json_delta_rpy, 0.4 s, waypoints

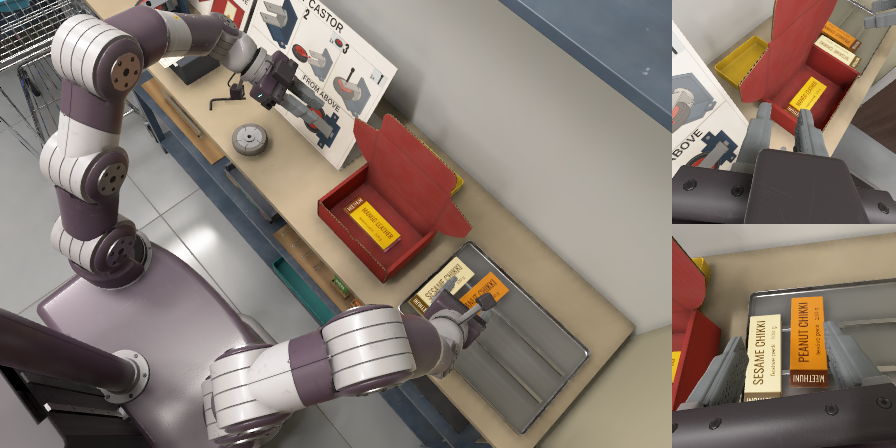R 499 -336 142, 77 5 -63, 7 -100 0, 74. L 521 130 268, 36 -74 -57, -90 -44 0, 26. Base. Camera 104 -296 1073, 31 25 -92, 71 -71 5

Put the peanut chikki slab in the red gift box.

{"right": {"position": {"x": -1.4, "y": -19.1, "z": 0.1}, "rotation": {"roll": 0.0, "pitch": -0.3, "yaw": -8.8}}, "left": {"position": {"x": 0.1, "y": 0.1, "z": -0.2}}}
